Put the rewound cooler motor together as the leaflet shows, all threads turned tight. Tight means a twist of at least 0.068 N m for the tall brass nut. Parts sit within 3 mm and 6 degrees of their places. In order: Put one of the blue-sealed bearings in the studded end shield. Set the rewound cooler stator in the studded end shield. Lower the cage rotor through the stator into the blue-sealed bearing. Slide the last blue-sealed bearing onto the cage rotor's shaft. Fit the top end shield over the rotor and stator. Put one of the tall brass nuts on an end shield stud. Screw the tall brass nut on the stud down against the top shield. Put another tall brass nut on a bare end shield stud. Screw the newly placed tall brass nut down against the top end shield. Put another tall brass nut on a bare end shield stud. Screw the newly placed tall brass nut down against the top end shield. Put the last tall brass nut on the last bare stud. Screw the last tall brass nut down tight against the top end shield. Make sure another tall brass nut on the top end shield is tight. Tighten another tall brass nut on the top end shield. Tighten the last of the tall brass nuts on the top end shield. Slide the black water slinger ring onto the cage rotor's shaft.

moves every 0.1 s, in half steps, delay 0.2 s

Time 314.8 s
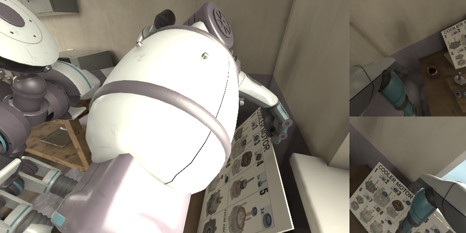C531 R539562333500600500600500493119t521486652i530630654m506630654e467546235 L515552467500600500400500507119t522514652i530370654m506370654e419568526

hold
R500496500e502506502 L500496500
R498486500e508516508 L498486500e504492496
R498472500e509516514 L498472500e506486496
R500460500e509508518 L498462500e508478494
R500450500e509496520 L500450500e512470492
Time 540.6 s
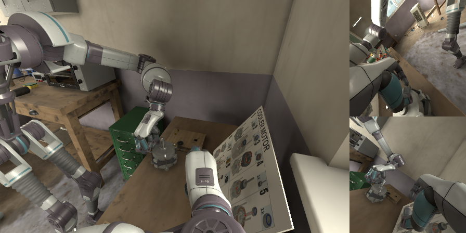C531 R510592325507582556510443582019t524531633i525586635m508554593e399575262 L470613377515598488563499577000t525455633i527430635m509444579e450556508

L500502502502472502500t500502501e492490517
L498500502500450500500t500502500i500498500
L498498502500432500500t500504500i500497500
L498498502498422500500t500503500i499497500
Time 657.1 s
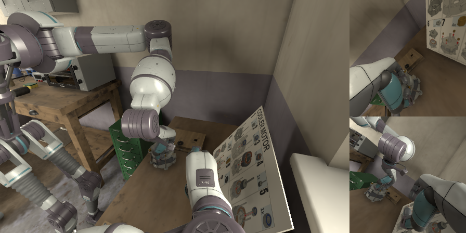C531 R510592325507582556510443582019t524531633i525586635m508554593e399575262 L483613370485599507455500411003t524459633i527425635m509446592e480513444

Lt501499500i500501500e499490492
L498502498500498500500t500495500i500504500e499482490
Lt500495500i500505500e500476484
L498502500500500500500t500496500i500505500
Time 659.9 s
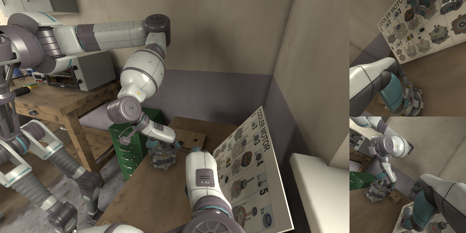C531 R510592325507582556510443582019t524531633i525586635m508554593e399576262 L483613371497599515401499483003t524459633i527424635m509446589e479509457

L499498496504410499500t500496500i501505500
L500500498504458499500t500502500i501505500
Li500502500
L500500500500500500500t501498498i500502498m500500499
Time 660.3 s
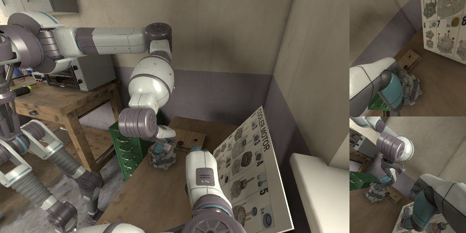C531 R510592325507582556510443582019t524531633i525586635m508554593e399575262 L482613370485599508449499414000t524454634i527429636m509445593e480516445

L498500500500512502500t501494497i501504497m500500496
L500500500500528500500t501495498
L500500500500564500500m500500496e500466512
L500500502500600500500t501495498i501505497m500500496e500444524
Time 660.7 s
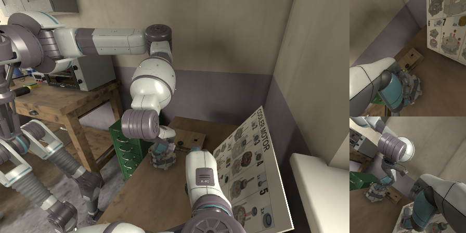C531 R510592325507582556510443582019t524531633i525586635m508554593e399575263 L482613370485599508454500411000t524455633i527430635m509445591e480517445

L500500502500620500500t501494498i501506497m500500496
L500500502500624500500i501507497m500500496e492442568
L502498502498626500500t500493497m500500496e484442587
L502500502498626500500i501508496m500500496e479446602
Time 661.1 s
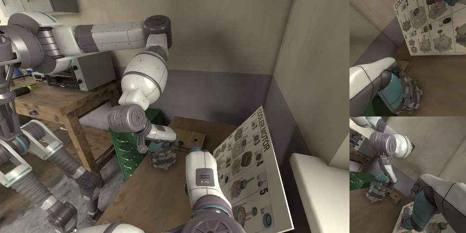C531 R510592325507582556510443582019t524531633i525586635m508554593e399576262 L483613370490598515417500444000t525454633i528430635m509445586e480508450

L500500502498622500500t500492496m500500496e474456609
L500500502496618503500m500499497e467458608
L501500504496588503500t501497498i501504498m500499500
L501498504496544501500t500501500i500501500m500500502e483496551
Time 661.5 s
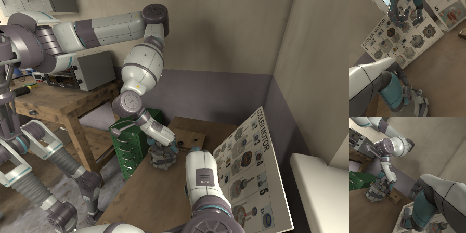C531 R510592325507582556510443582019t524531633i525586635m508554593e399576262 L484613370506598518404500529000t524454633i527430636m509445581e476497467

L498502502498502500500i500500499e495538535
L498502500498476502500t500502501i500499500e500568528
L500502502498444502500t500502500
L500504502498408500500t500503500i500499500
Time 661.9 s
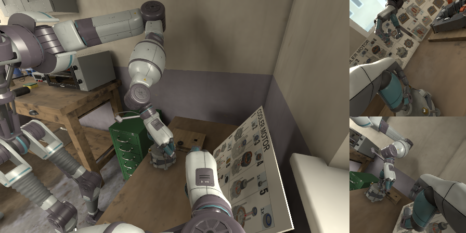C531 R510592325507582556510443582019t524531633i525586635m508554593e399576262 L485613370513598513430500571000t524454633i527429636m509445581e473496479

L498502498500384500500t500504500i500497499e530556405
L495502497502374500500i500496499m500500501e530552386
L497500496504374499500m500501503e524540385
L498500498504376499500i500499500m500501506e515542397
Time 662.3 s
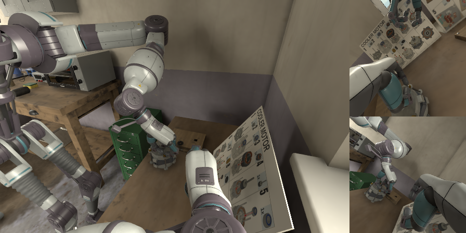C531 R510592325507582556510443582019t524531633i525586635m508554593e399575262 L484613371503599515403500523001t524457633i527427636m509445581e476509471

L498500498504376499500t500496500i500503500m500500510e512506399
L498502498504374499500t500494500i500505500e508482404
L499498496506396499500e505476424
L501496496504442499500t500501500i500505500
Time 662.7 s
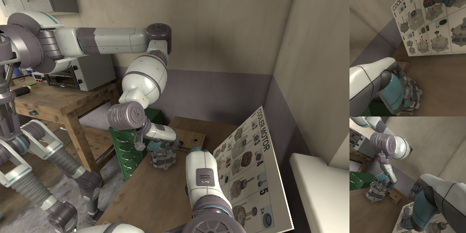C531 R510592325507582556510443582019t524531633i525586635m508554593e399575262 L483613371491599513414499449003t524459633i527424635m509446586e480516452

Li500505501
Lt500500499i500501499
Lt501496499i501502498m500500498
L498502498502506500500t501496498m500501496
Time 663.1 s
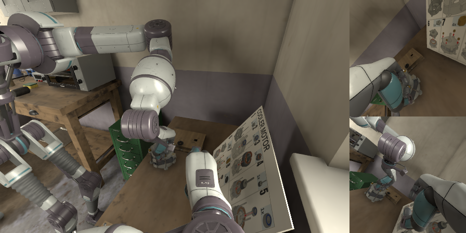C531 R510592325507582556510443582019t524531633i525586635m508554593e399576262 L482613370485599507456500410000t524456633i527430636m509445592e481513443

L500500498502518500500t501494498i501503499
L500500500500546500500m500500496e499476506
L502500502498584500500i500505498m500500496
L502500502498614500500t501494498m500500496e496442539
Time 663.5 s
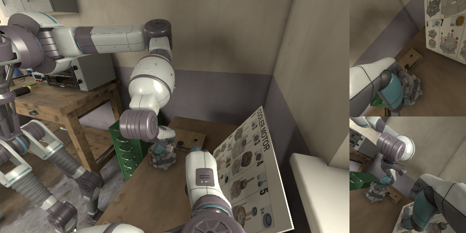C531 R510592325507582556510443582019t524531633i525586635m508554593e399576262 L482613370485599509451501413000t524455633i528430635m509446589e481512443

L503502504500626500500t501493497i501506497m500500496
L501500504500626500500m500500496e487444577
L501500504498626500500e481444592
L500500502498626502500t501492496i501507496m500499497
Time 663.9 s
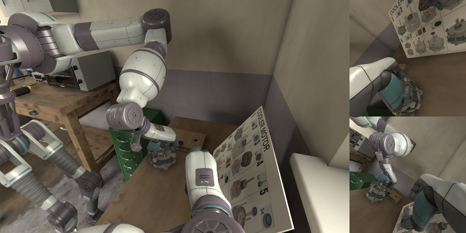C531 R510592325507582556510443582019t524531633i525586635m508554593e399576262 L483613370495598517406501466000t523454633i527430635m509446584e480503450

L500502502498624502500e470462612
Re500490500 L500500502496604501500t501495498i501505498m500500499
L500500502496562501500t500499500i500501500m500501501
L496506503498518502500t500503501i500498501m500501502e494522539
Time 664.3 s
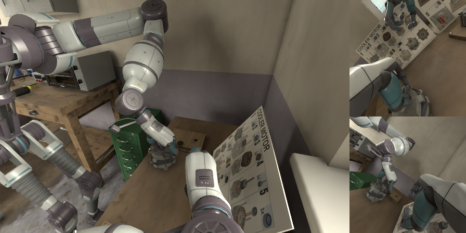C531 R510592325507582556510443582019t524531633i525586635m508554593e399576262 L485613370509598516414500551000t523454633i527430635m509445580e475493468

L498504500498484502500i500498501e500554528
L500506502498454502500t500504501i500498501e509572507
L501504504500418500500t500503500i500497501
L500504502500390500500t500504500i499494502e528558417
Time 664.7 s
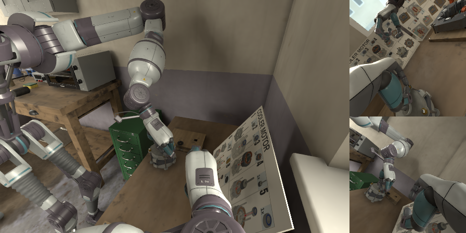C531 R510592325507582556510443582019t524531633i525586635m508554593e399575262 L485612370513598513429500571000t524453633i528430634m509446581e473495477

L498504500502376500500i499494502e529552393
L498504498502372500500i499494502e524548389
L496504499504372499500i499499500m500500505e519546394
L500500498504372499500t501496500i500503500m499500511e511542407
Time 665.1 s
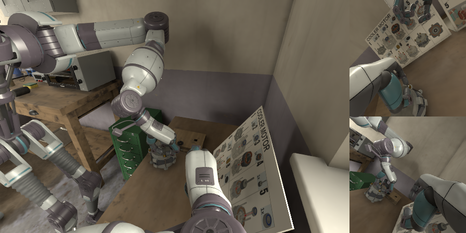C531 R510591325507582556509443582019t524531633i525586635m508554593e399575262 L484613371501599516400500508002t524458633i527425635m509446582e478506465

L497500496504372499500t500494500i500505500e505540424
L497500496504386499500t500495500i500505500
L498500498504430499500t500501500i501505500
L500500500504472501500i501505500
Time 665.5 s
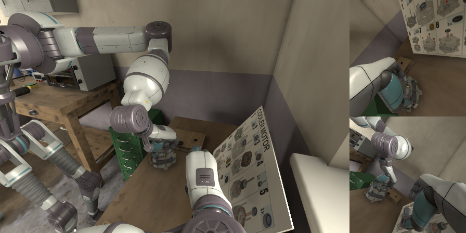C531 R510592325507582556510443582019t524531633i525586635m508554593e399575262 L483613370488599510431499427000t524455633i527427636m508446591e480515449

Lt501499499i500502499
L500500500500504500500t501496498i500502498m500500497
L498502500500518500500m501500496e502484498
L500500500500542500500t501495498i501504498m501500496
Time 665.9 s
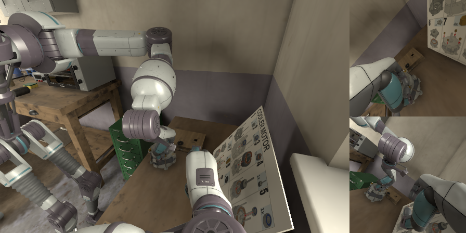C531 R510592325507582556510443582019t524531633i525586635m508554593e399575262 L482613370484598508457500410000t524456633i527431636m508446593e480520446

L500500502500578500500t500495498m500500496
L502500502500608500500t500495498i501505498m500500496e498448539
L503500504500624500500t501494498i501506498m500500496e494436555
L503500504498626500500i501506497m500500496e487440577
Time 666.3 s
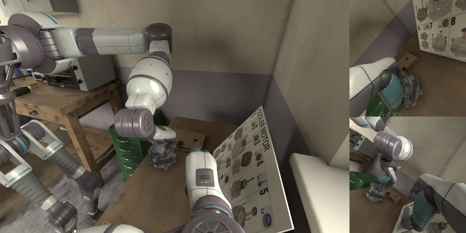C531 R510592325507582556510443582019t524531633i525586635m508554593e399575262 L483613370487598512432500426000t524455633i527430635m509446588e480515447

L500500502498626500500t501493497i501507497m500500497e482448598
L500500502498624500500t501492496m500499497e477450604
L500502502498622500500e471454607
L500500502498610502500t501494497i501506497
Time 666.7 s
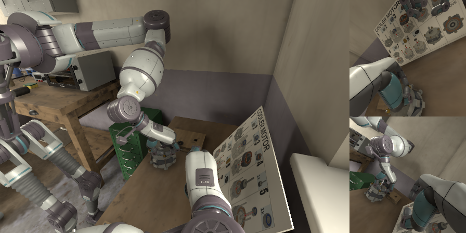C531 R510591325507582556510443582019t524531633i525586635m508554593e399575262 L484613371501598518400500505000t524455634i527430636m509446583e478503461

L501500504496572503500t500498499i500502499m500501500
Lt500501500i500500499m500501501e486512544
L498502502498490500500e496548531
L498502500498464500500t500503501i500500499m500500501e504570512
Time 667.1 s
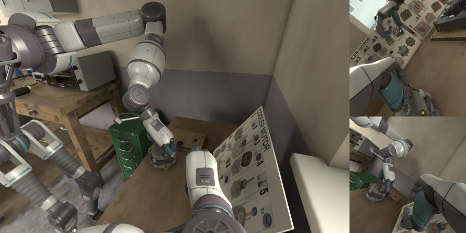C531 R510592325507582556510443582019t524531633i525586635m508554593e399575262 L485613370513598513429500570000t524454633i527429636m509445581e473495478

L498502502498428500500i500499500
L500502502500398502500t500504500i500497500e527558423
L500500498500382500500i500497500
L497502496502378500500m500500502e526548387
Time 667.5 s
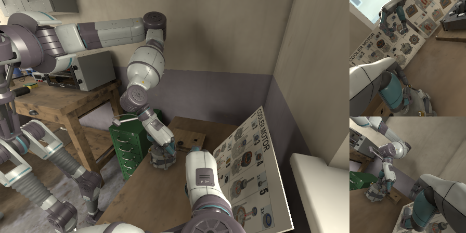C531 R510592325507582556510443582019t524531633i525586635m508554593e399575262 L484613371509599514415500553000t524456634i527427635m509446582e474506479

L496502499504374499500m500500506e522540388
L498500498504372499500m500500507e516520389
L498502498504372499500m500500507e511488395
L499498496504376499500e506468406
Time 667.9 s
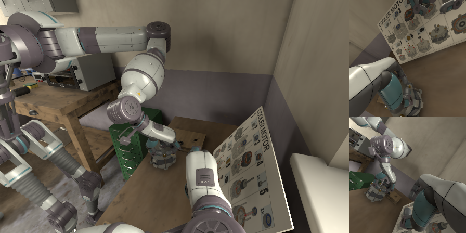C531 R510592325507582556510443582019t524531633i525586635m508554593e399575262 L483613371495599515404499473003t524459633i527424635m509446585e479516460

L499496496506412499500m500500503e503474437
L498498498504458501500
L500498500
hold
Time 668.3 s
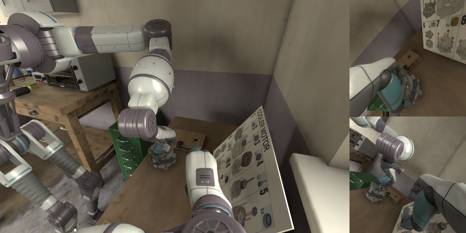C531 R510592325507582556510443582019t524531633i525586635m508554593e399575262 L482613370486599508448499414003t524459633i527424635m509446591e480513444

Lt500499500i500501500
Lt500495500i500505500
L500502500500498500500
Lt500496500i500505500
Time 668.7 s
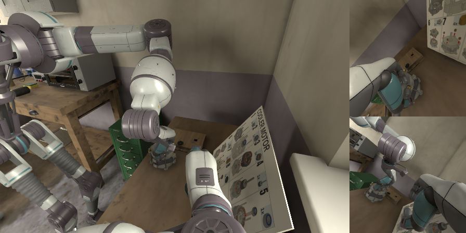C531 R510592325507582556510443582019t524531633i525586635m508554593e399575262 L482613370484598508456500410003t524459633i527424635m509446592e480513443

L498500502500500498500t500497500i501505500
Lt500501499i500501499
L500502500500500500500t501498498i501503498m500500498
L500502500500510502500m500500497
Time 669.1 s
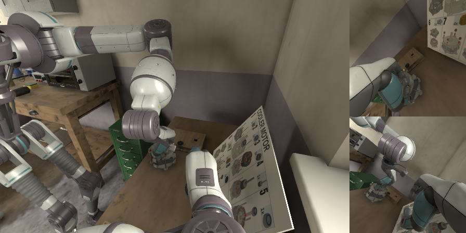C531 R510592325507582556510443582019t524531633i525586635m508554593e399575262 L482613370485599507457500410000t524455634i527430636m509446592e480513443

L500500500500528500500t501496499i501503499m500500496
L500500502500564500500i500504498m500500496e499466508
L500500502500600500500t500495498m500500496
L502500502500620500500t500495498i500505498m500500496e494440543
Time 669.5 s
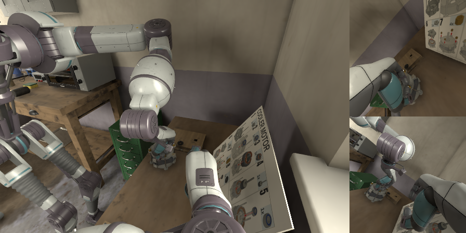C531 R510592325507582556510443582019t524531633i525586635m508554593e399575262 L482613370485598509449500414000t524455633i528430635m509446589e480512443

L500500502498626500500i501506498m500500496e489440564
L500500502498626500500t501494497i501506497m500500496e486442583
L500502502498626500500t501493497i501507497e481452602
L500502502498626500500i502508496m500499497e474458611
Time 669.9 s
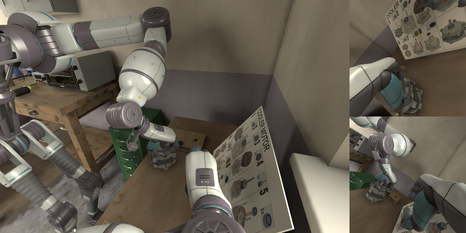C531 R510592325507582556510443582019t524531633i525586635m508554593e399575262 L483613371496598517404500474000t524454633i527430635m509446584e479501451

L500500500496622503500e469456606
L498502502496588503500t500497498i500503498m500500499
L496502503496542503500t500500499i499500500m500501502e486504555
L498500502498502500500t500501500i499500500e495536537
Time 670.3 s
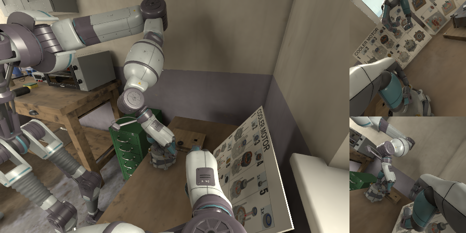C531 R510592325507582556510443582019t524531633i525586635m508554593e399575262 L485613370511598515418500557000t524454633i528430636m509445580e475491469

L500502502498474500500t500502500i500499500e502566528
L500504502498440500500t500502500i500498500
L500500500500406500500t500503500i500497500e526558440
L498502498500384500500t500503500i499496500e530552403
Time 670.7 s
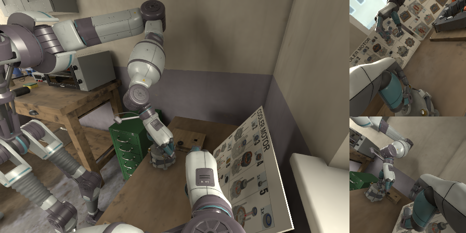C531 R510592325507582556510443582019t524531633i525586635m508554593e399575262 L484613371513598513428500569000t524454633i527429636m509446582e473496477

L497500494502374500500m500500505e528552389
L499498496504372497500i500499500m500500507e522542388
L496500499504372499500t500499501i500501500m500500509e515542399
L498500498504372499500t500496501i501504500e508542418
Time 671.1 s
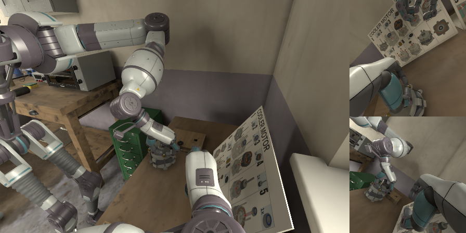C531 R510592325507582556510443582019t524531633i525586635m508554593e399575262 L484613371499599515400499499002t524458633i526425636m509446583e478507463

L497498496504372499500t500495500i501505500e505542435
L499498496504402499500t500500499i500505500
L502502498504450501500i500505500
Lt501501500i501505500
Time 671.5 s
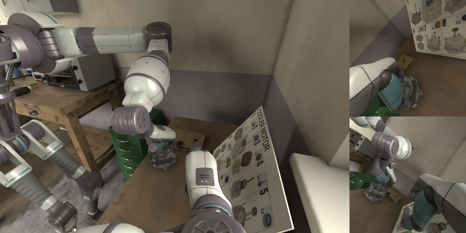C531 R510592325507582556510443582019t524531633i525586635m508554593e399575262 L482613370487599509438499421000t523456634i527428636m509446592e480516448

Lt501498499i501502498
L498500500500510500500t501496499i501502498m500500498
L498500500500524500500t500494498i500503498m500500496
L500500500500556500500t500494498i500504498e499472510
